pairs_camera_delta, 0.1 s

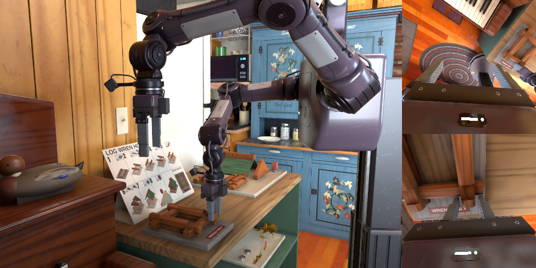R 47 284 1137, 1 99 15, 50 -13 86, 40. L -118 29 760, 1 99 15, 9 -15 99, 110. Base. Camera 499, -1 -99 -14

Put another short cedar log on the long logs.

R: position x=+0 y=-2 z=-1 | L: position x=+0 y=+0 z=+0 | base forward=+0 left=+0 turn_left=+0.0
